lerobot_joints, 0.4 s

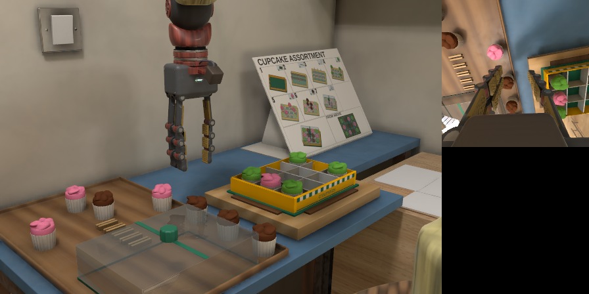R joints 50 42 21 60 0 56 -18, 502 -571 117, 0 0 -100, -54 -84 0, 52. Torso joints 278. Camera 125 243 393, 35 -89 -28, -93 -36 0
{"j1.pos": 50.5, "j2.pos": 42.4, "j3.pos": 21.3, "j4.pos": 60.3, "j5.pos": 0.0, "j6.pos": 55.9, "j7.pos": -17.7, "grip.pos": 39, "t1.pos": 278.0}

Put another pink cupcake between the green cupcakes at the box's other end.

{"j1.pos": 46.3, "j2.pos": 46.6, "j3.pos": 19.5, "j4.pos": 56.0, "j5.pos": -0.2, "j6.pos": 57.4, "j7.pos": -13.4, "grip.pos": 39, "t1.pos": 278.0}
